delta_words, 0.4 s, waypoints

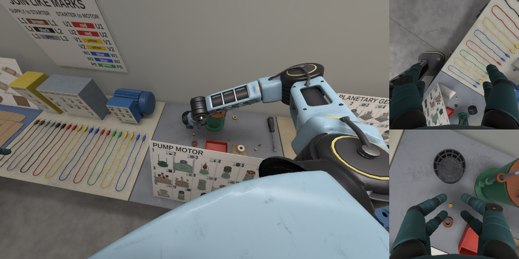R 3 583 413, -7 94 35, 97 -1 24, 25, tips 18 -20 131, 19 21 131, -19 20 131, -19 -21 131. L -495 331 75, 0 100 0, -44 0 90, 112, tips 19 66 131, 19 -66 131, -19 -66 131, -19 66 131. Base. Head -26 57. Camera 685, 0 84 54, 100 0 0

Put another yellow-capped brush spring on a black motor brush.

R left 13 down 34 tipnear 1 ccw 6 close 1i500500500m500501500r500500500 L right 0 B500500500 E501500
